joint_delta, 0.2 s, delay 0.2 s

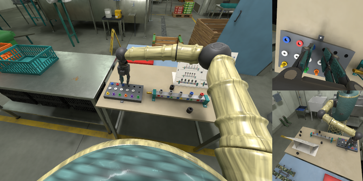R joints 98 8 76 88 99 78 -102, 718 191 56, 0 0 -100, -1 -100 0, 34. Torso joints 641. Base. Camera 128 12 618, 66 10 -74, 15 -99 0

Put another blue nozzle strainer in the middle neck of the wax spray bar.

R491476500475494495501500 B500500500
